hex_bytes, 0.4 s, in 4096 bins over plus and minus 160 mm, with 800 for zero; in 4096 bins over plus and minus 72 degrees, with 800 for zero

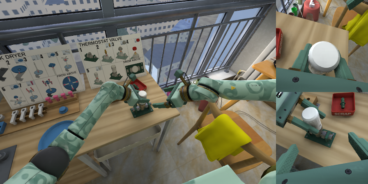R 110 432 362, -60 68 41, 56 -1 83, 105. L 35 481 403, 72 60 35, 43 1 -90, 44. Camera 594, 0 74 68, 100 0 0

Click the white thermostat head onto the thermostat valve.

8008008008008008000CC7D67FD823800800800B13
